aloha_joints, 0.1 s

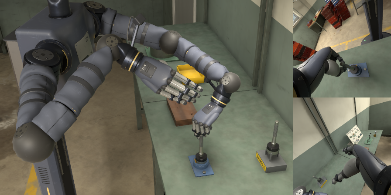R joints 73 70 -45 138 -130 87 -54, 510 -251 506, 63 50 -60, 64 -77 3, 96, tips 15 -12 123, 21 106 124, 4 106 125, -13 107 122, -28 104 102. L joints 72 5 -85 46 112 -85 -100, 538 -16 150, 0 -1 -100, 74 68 -1, 1, tips 15 -36 124, 16 -59 125, 6 -45 63, -10 -43 56, -22 -42 51. Torso joints 862. Base. Camera 634 -1154 1023, -21 82 -53, 97 22 -5
[1.260, 0.089, -1.484, 0.811, 1.955, -1.490, -1.752, 0.01, 0.015, -0.036, 0.124, 0.016, -0.059, 0.125, 0.006, -0.045, 0.063, -0.010, -0.043, 0.056, -0.022, -0.042, 0.051, 1.272, 1.222, -0.788, 2.401, -2.274, 1.514, -0.947, 1.00, 0.015, -0.012, 0.123, 0.021, 0.106, 0.124, 0.004, 0.106, 0.125, -0.013, 0.107, 0.122, -0.028, 0.104, 0.102, 0.862, 0.000, 0.000, 0.000]

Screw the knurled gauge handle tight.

[1.282, -0.037, -1.505, 0.614, 1.922, -1.663, -2.024, 0.00, 0.016, -0.047, 0.121, 0.018, -0.049, 0.122, 0.006, -0.045, 0.063, -0.011, -0.043, 0.056, -0.022, -0.042, 0.050, 1.274, 1.219, -0.788, 2.402, -2.274, 1.517, -0.947, 1.00, 0.015, -0.012, 0.123, 0.021, 0.106, 0.124, 0.004, 0.106, 0.125, -0.013, 0.107, 0.122, -0.028, 0.104, 0.102, 0.862, 0.000, 0.000, 0.000]
